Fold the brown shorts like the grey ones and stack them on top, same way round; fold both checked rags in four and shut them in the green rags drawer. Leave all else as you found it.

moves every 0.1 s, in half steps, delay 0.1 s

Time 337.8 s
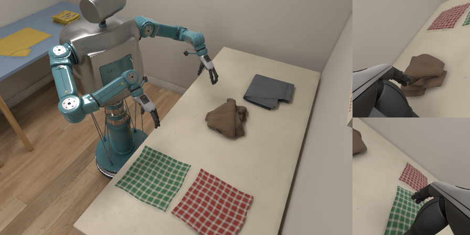C545 R471722467500600500566500425096t515488623i521606624m504606625e395683443 L549723550500600500434500575096t515512623i521394624m504394625e512697635

hold
B501504505
B502516516
B504531531
B505544545
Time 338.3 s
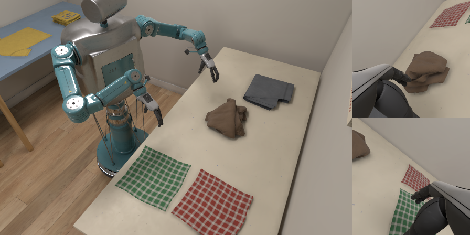C545 R477723471500600500569500428096t515488623i521606624m504606625e400683444 L552723557501600501431500573096t515512623i521394624m504394625e513697638

B506552553
B506555556
B505554555
B505547549
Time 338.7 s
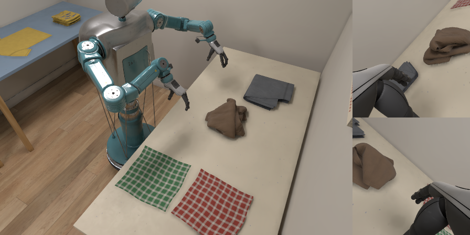C545 R511723499500600500580500440096t515488623i521606624m504606625e436683458 L571723596500600500420500561096t515512623i521394624m504394625e517697668

B504536538
B502523524
hold
hold
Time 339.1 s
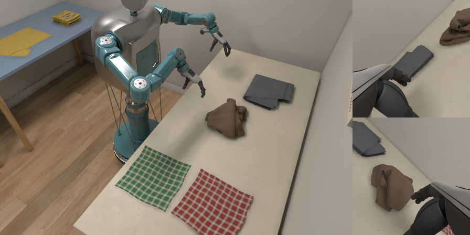C545 R528722520500600499586500448096t515488623i521606624m504606625e463683474 L578724622500600500415500552096t515512623i521394624m504394625e517697692

hold
hold
hold
hold
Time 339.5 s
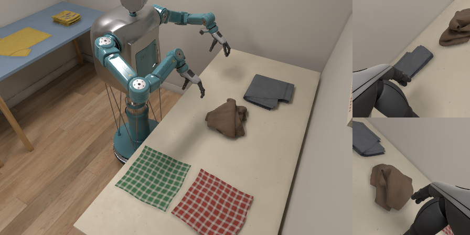C545 R527722518500600500585500448096t515488623i521606624m504606625e462683473 L578723621500600500415500552096t515512623i521394624m504394625e517697691

hold
R505494489502498501500 L515492496501496503500
R511486476501496503500 L533484495501492503500
R518480460502496505500 L552474493500488504500
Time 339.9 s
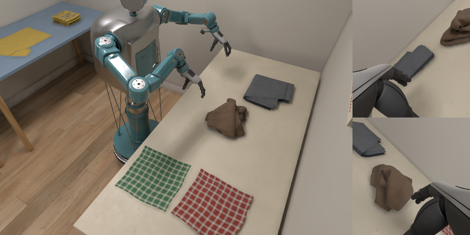C545 R529721516499600500586501449096t515488623i521606624m504606625e461682472 L581722620499600501413499550096t515512623i521394624m504394625e521694690

R521474450502494505500 L566468491502484505500
R524470447504494506500 L573462490502484505500
R525470446504494506500 L574462488502484505500
R525470446504492506500 L574462488502482505500
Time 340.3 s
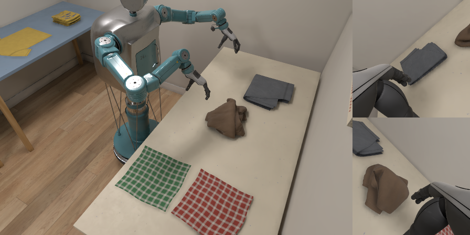C545 R533716507495600502588506453096t515488623i521606624m504606625e459679470 L593716619495600501409495541096t515512623i521394624m504394625e530691683

R523470445503492503500 L574460488502482505500
R523472447503494503500 L573460490502484505500
R524472447502494505500 L573460490502484505500
R524472447504494506500 L574462488503482503500
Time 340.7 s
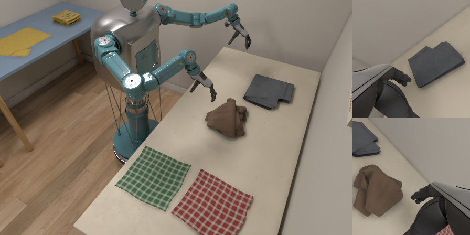C545 R538710495491600504590510457096t515488623i521606624m504606625e457675468 L609707617489599502405489529096t515512623i521394624m504394625e542691668

R524470447504492506500 L574462488503482503500
R523470445502492505500 L573462490503482503500
R522472448502494505500e511472505 L570462491503484503500
R519476458503496503500 L559470492501486503500
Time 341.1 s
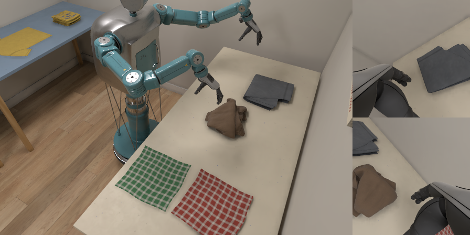C545 R543703483485599506592516463096t515488623i521606624m504606625e460669469 L626698614484599502403483515096t515512623i521394624m504394625e553678647

R514484469501496503500 L543478493501490503500
R508492484 L523490497
L509496500501498498500
hold
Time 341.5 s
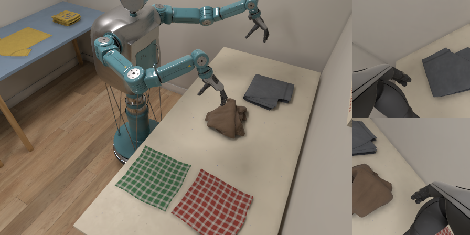C545 R545701478484598506592518465096t515488623i521606624m504606625e461667470 L631695613482598502402482511096t515512623i521394624m504394625e555671640

hold
hold
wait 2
R498502499
hold
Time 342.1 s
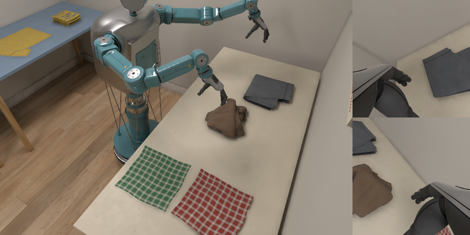C545 R545701479484598506592517465096t515488623i521606624m504606625e461667470 L632695613483598502402482510096t515512623i521394624m504394625e555671640

hold
hold
R501506503500498500500 L492506488500504500500
R502514505500496500500 L484512473500508500500
R500524509500494500500 L474520457501512503500
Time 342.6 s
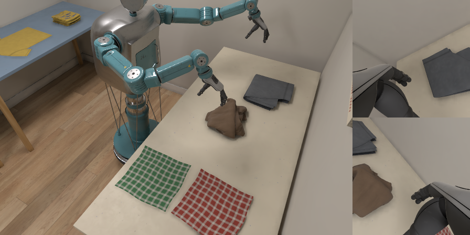C545 R545702479484598506592517466096t515488623i521606624m504606625e461668470 L630696612483598502402482512096t515512623i521394624m504394625e554673640

R499532511500494500500 L466526445501514503500
R501534512500492500500 L464528439501514503500
R501534512500492500500 L464530439501516503500
R501534512500492500500 L464530439501516503500
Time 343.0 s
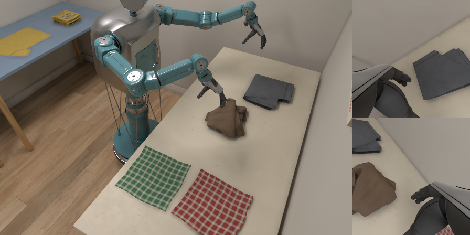C545 R545708481483598505594517471096t515488623i521606624m504606625e460672470 L624702600481598505404481521096t515512623i521394624m504394625e553680638

R501534512500492500500 L462528439500516504500
R501534512500492500500 L463528437500516504500
R501534512500492500500 L464528439501516503500
R501534512500492500500 L464528439501516503500
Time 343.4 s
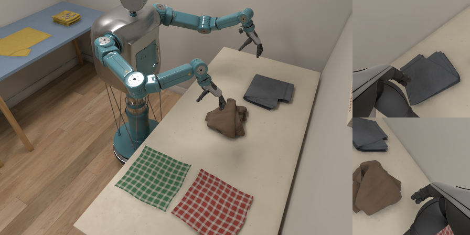C545 R545715483483598504596517476096t515488623i521606624m504606625e460676470 L616708587480598508408478533096t515512623i521394624m504394625e552685633

R500534513500492500500 L464528439501514503500
R501532512500492500500 L464528439499514502500
R501534512500492500500 L464530439499516502500
R501534512501494498500 L464530439501516503500
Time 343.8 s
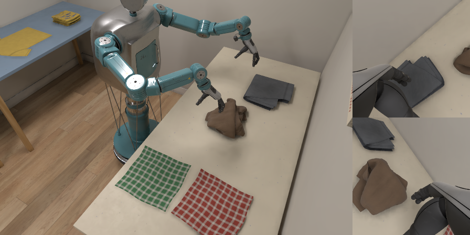C545 R546722486483598503597518482096t515488623i521606624m504606625e460679471 L608714574480597511412477542096t515512623i521394624m504394625e551689628

R499534511500492500500 L464528439501516503500
R499534511500492500500 L463528441501516503500
R501532512500492500500e501508503 L465528442501516503500
R502526510500494500500 L472524452501512503500
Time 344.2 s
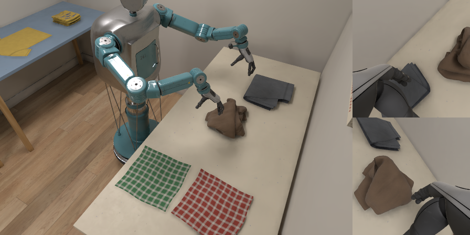C545 R546730488483598502598518487096t515488623i521606624m504606625e460683472 L600720562479597514419475552096t515512623i521394624m504394625e549692620

R501518507500496500500 L478516466499508502500
L489508482
hold
R500500500
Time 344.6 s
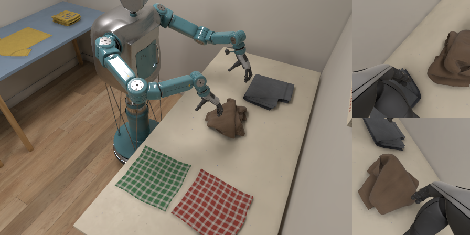C545 R546733490482598502598518490096t515488623i521606624m504606625e460683472 L597723555479597515422474557096t515512623i521394624m504394625e548693618

hold
Rt500502501i500498501m500497500
R502504501501502498500t500508501i500492501m500492500
R506508501499504497500t500511501i500489501m500488500
R508514502498508495500t500512500i500487500m500488500
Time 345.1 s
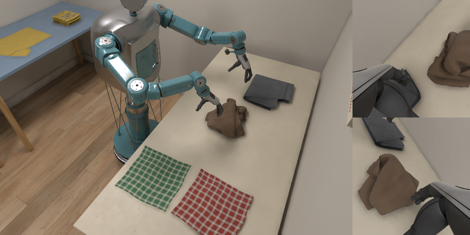C545 R546734490484599502598517488088t515495624i521598626m504599625e460684472 L597723555479597515422474557096t515512623i521394624m504394625e548693618

R510518502499508493500t500512500i500489500m500488500
R512520503499510493500t500512500i500489500m500488500
R512520503499510493500i500495500m500497500
R512520503499510493500t500502500i500499500m500499500
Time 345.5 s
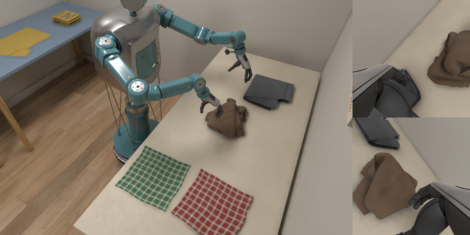C545 R549738490489599502598511481061t515509624i521585625m504586625e460687473 L597723555479597515422474557096t515512623i521394624m504394625e548693618

R510520502498510495500t500502500i500499500m500499500
R512520503498510495500t500512499i500492499m500494499
R512520503499510493500t500501500i500498500m500498500
R512522503499510493500t500504500i500497500m500498500
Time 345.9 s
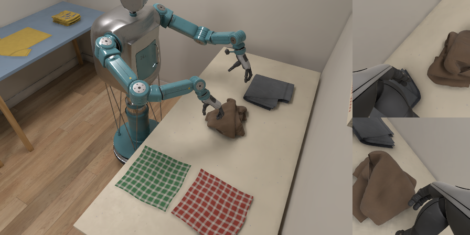C545 R552742491493600502596507474051t515516624i521580625m504583625e461690475 L597723555479597515422474557096t515512623i521394624m504394625e548693618

R510520502497510492500t500495500i500503500
R512520503497510492500
R512520503498510495500i500502500
R508516502500508496500
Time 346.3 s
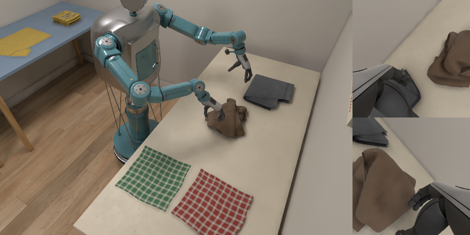C545 R554747492498600501594502467056t515511624i521583625m504583625e462693477 L597723555479597515422474557096t515512623i521394624m504394625e548693618

R506510501500506496500
R503506499499504497500
hold
hold
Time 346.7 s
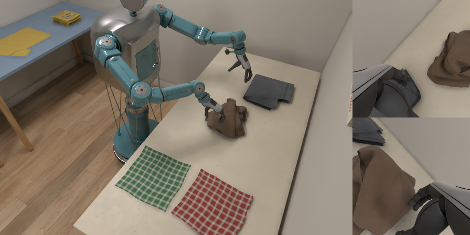C545 R555748492500600500593500464057t515511624i521583625m504583625e462694478 L597723555479597515422474557096t515512623i521394624m504394625e548693618

hold
R502506501
R504514502
R507522503
R509528504
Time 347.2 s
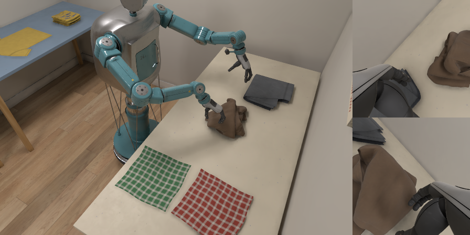C545 R555750492500600500593500464057t515511624i521583625m504583625e462695479 L597723555479597515422474557096t515512623i521394624m504394625e548693618

R509530504
R507530503
R506532505
R507532503
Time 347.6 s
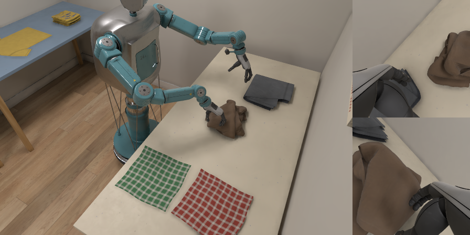C545 R557757493500600500593500464057t515511624i521583625m504583625e464698483 L597723555479597515422474557096t515512623i521394624m504394625e548693618

R509530504e511504514
R509530504
R505532503
R501532503
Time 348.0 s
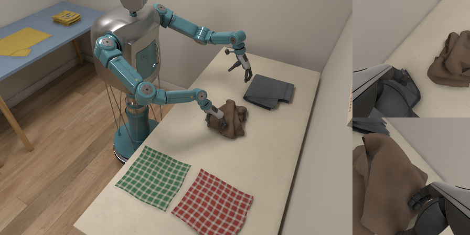C545 R559763494500600500593500464057t515511624i521583625m504583625e466699485 L597723555479597515422474557096t515512623i521394624m504394625e548693618

R498528499
R498522499
hold
R498516499m500502501
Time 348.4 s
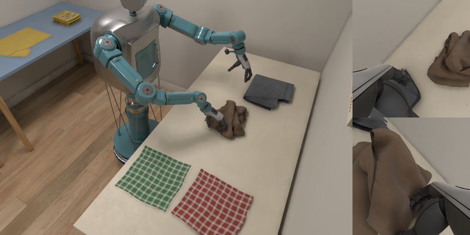C545 R560766494502600500593498464056t515511624i521582625m504581625e466701487 L597723555479597515422475557096t515512623i521394624m504394625e548693618

hold
Rm500503501
hold
Rm500504502
Rt500503500i500498500m500499501
Rt500506501i500495501m500496501
R496516500m500495500
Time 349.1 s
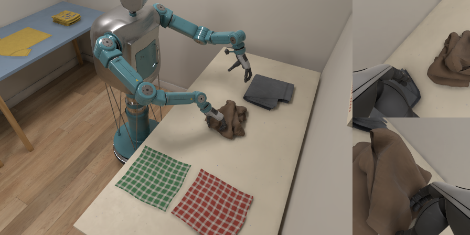C545 R560766494502600500593498464052t515513624i521580625m504579625e466701487 L597723555479597515422474557096t515512623i521394624m504394625e548693618

Rt500505500i500495500m500495500
Rt500504500i500495500m500495500
Rt500505500i500495500
Ri500495500m500496500
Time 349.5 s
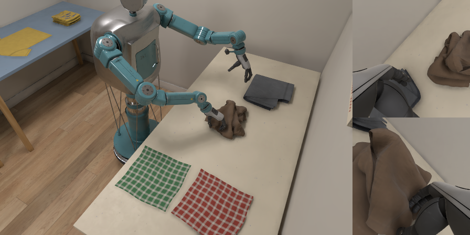C545 R560766493503600500593497464043t515519625i521578626m504575625e467701487 L597723555479597515422474557096t515512623i521394624m504394625e548693618

Rt500505500m500496501
Rt500505500i500494500m500496501
Rt500505500m500495500
Rt500505500m500494500
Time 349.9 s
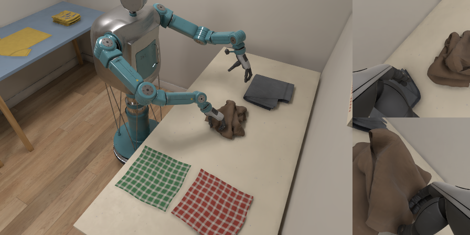C545 R560766493503600500593497464036t515524625i521576626m504572626e467701487 L597723555479597515422474557096t515512623i521394624m504394625e548693618

Rt500506500i500494500m500494500
Rt500506500
Rt500506500i500494500m500499500
Rt500506500i501493500
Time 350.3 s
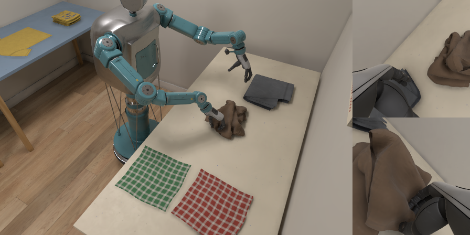C545 R560766493503600500593498464027t515529625i521573626m504569626e467701487 L597723555479597515422474557096t515512623i521394624m504394625e548693618

Rt500506499i501498499
Rt500506499
Rt500506499
Ri500499500
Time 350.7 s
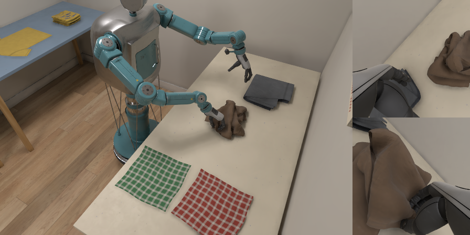C545 R560766493502600500593498464022t515535625i521574625m504570625e467701487 L597723555479597515422474557096t515512623i521394624m504394625e548693618

Rt500504500i500501500
Rt500504500
Rt500505500
Rt500505500
Rt500506499i500501500
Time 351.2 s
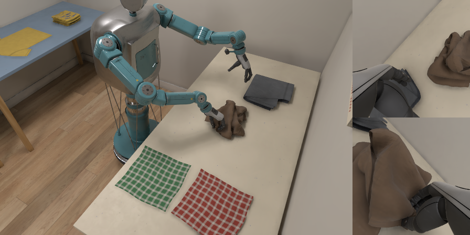C545 R560766494502600500593498464020t515538625i521575625m504570625e467701487 L597723555479597515422474557096t515512623i521394624m504394625e548693618

Rt500508499
hold
Rm500499500
Rt501505499i500501501
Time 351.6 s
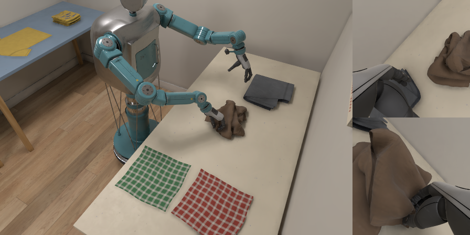C545 R560766494502600500593498464016t514542625i521576625m504571625e467701487 L597723555479597515422474557096t515512623i521394624m504394625e548693618

Rt502506497i500497500m500497499
Rt503518492i500490499m500493498
Rt504527486i500482496m500490497
Rt504526486i500481496m500490497
hold
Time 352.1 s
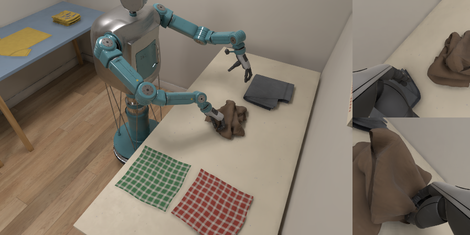C545 R560766493502600500593498464004t515551622i521572625m504568624e467701487 L597723555479597515422474557096t515512623i521394624m504394625e548693618

Ri499484496
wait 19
R495510502
R495506502
R496498500
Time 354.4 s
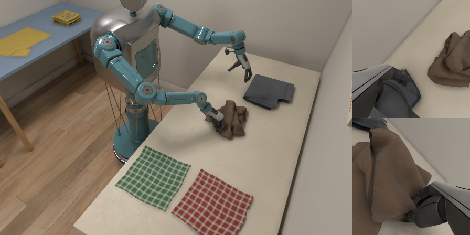C545 R560766493502600500593498464002t515552621i521571624m504568624e467701487 L597723555479597515422474557096t515512623i521394624m504394625e548693618

R496488500m501492498
R497480501m501492498
R500478500i500485496
R500480500
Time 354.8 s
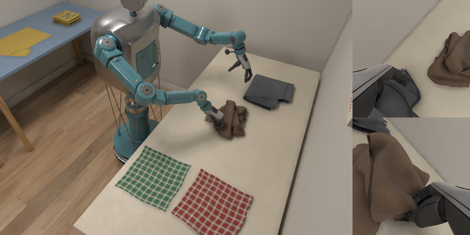C545 R559763494500600500593500464001t516553621i521570624m504566624e466699485 L597723555479597515422474557096t515512623i521394624m504394625e548693618

R500486500
hold
hold
hold
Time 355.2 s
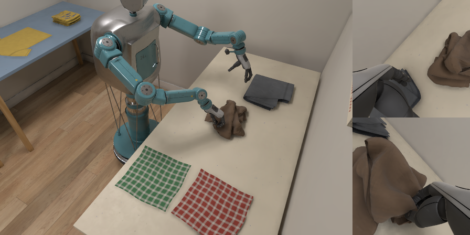C545 R559761494500600500593500464000t516553621i521570624m504566624e466699485 L597723555479597515422474557096t515512623i521394624m504394625e548693618

hold
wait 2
R496490498
R490478493
R484466488
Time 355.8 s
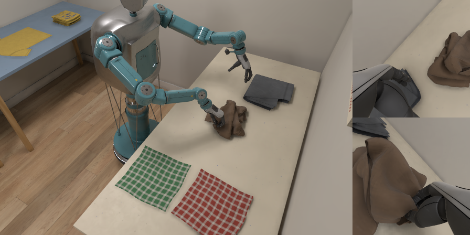C545 R559760494500600500593500464000t516553621i521570624m504566624e466699484 L597723555479597515422474557096t515512623i521394624m504394625e548693618

R481458484
R481454484
R478452485e481474469
R478454485
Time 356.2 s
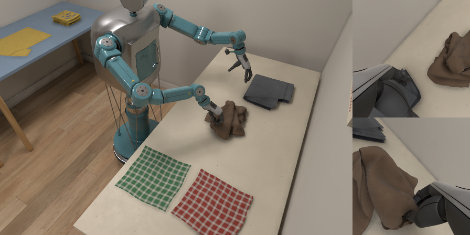C545 R555752491500600500593500464000t516553621i521570624m504566624e462696479 L597723555479597515422474557096t515512623i521394624m504394625e548693618

R479454484
R477456483
R476456480
R473460477
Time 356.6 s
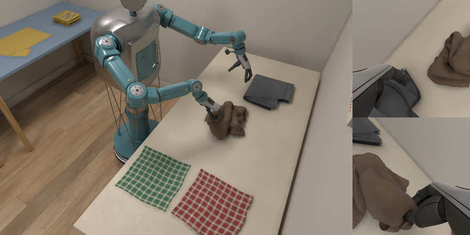C545 R550742487500600500593500464000t516553621i521570624m504566624e457691473 L597723555479597515422474557096t515512623i521394624m504394625e548693618

R472462474
R473462472
R473462472
R473464472
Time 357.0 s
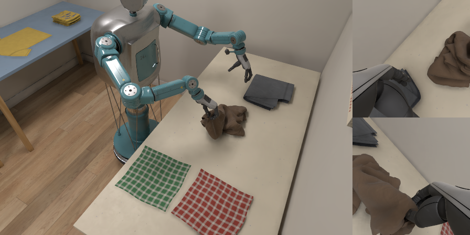C545 R544732481500600500593500464000t516553621i521570624m504566624e450686467 L597723555479597515422474557096t515512623i521394624m504394625e548693618

R473462472
R473462472
R474464475e475474482
R479470479 Le503494503
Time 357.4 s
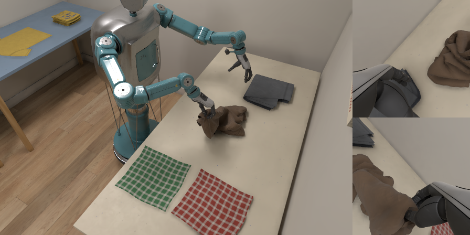C545 R538724475500600500593500464000t516553621i521570624m504566624e444682463 L597723555479597515422474557096t515512623i521394624m504394625e548693618

R485478484
R493490492
R497498497
hold
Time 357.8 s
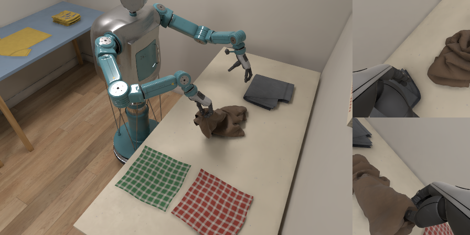C545 R535721473500600500593500464000t516553621i521570624m504566624e442680461 L597723555479597515422474557096t515512623i521394624m504394625e548692618

hold
hold
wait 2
R498498499
R495490496
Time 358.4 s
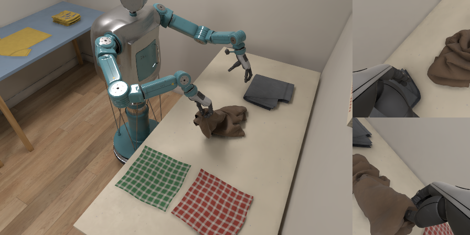C545 R535721473500600500593500464000t516553621i521570624m504566624e442680461 L597723555479597515422474557096t515512623i521394624m504394625e548692618

R491478491
R486466487
R483456484
R481454480
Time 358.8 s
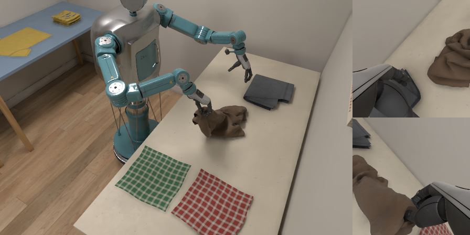C545 R533715470500600500593500464000t516553621i521570624m504566624e440678461 L597723555479597515422474557096t515512623i521394624m504394625e548692618

R481452480
R481452480
R481454480
R481452480
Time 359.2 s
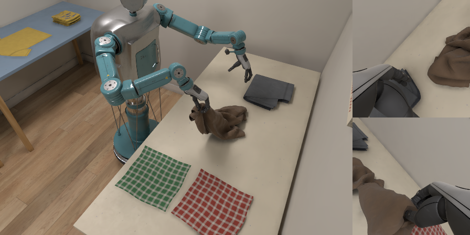C545 R529704466500600500593500464000t516553621i521570624m504566624e436673458 L597723555479597515422474557096t515512623i521394624m504394625e548692618

R481452480
R481452480
R479452479
R480452482
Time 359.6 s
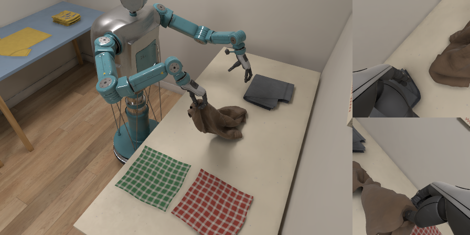C545 R524694461500600500593500464000t516553621i521570624m504566624e433669457 L597723555479597515422474557096t515512623i521394624m504394625e548692618

R482454483
R485462484
R488472488
hold
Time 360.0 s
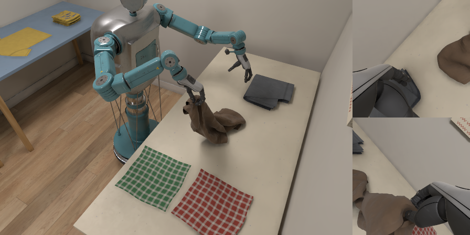C545 R521686458500600500593500464000t516553621i521570624m504566624e432666457 L597723555479597515422474557096t515512623i521394624m504394625e548692618

hold
R500500500
Ri499485496
hold
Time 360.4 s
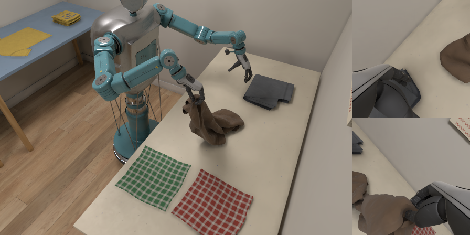C545 R521686458500600500593500464000t516553621i521570624m504566624e431666457 L597723555479597515422474557096t515512623i521394624m504394625e548692618

hold
hold
hold
hold
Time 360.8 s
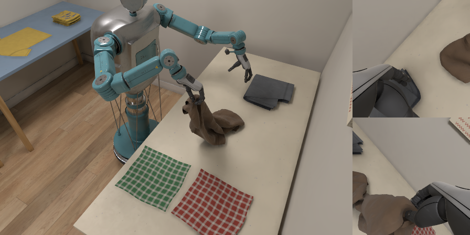C545 R521686458500600500593500464000t516553621i521570624m504566624e431666457 L597723555479597515422474557096t515512623i521394624m504394625e548692618

hold
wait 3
L496506494500502500500t500497501i500503501m500504500
L491514485499502497500t500491501i500509501m500509500
L486522474496502494500t500488501i500511501m500512500
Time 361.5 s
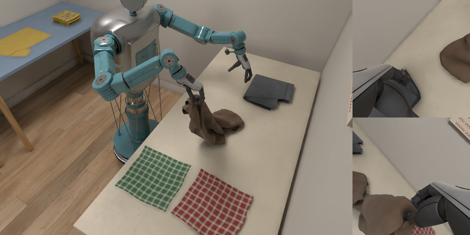C545 R521686458500600500593500464000t516553621i521570624m504566624e432666457 L597723555479597515422474557096t515512623i521395624m504394625e548692618

L483528466494502493500t500488500i500512500m500512500
L482532463494504493500t500489500i500511500m500512500
L484532464494504493500t500489500i500511500m500511500
L484532464494502493500t500491500i500505500m500503500
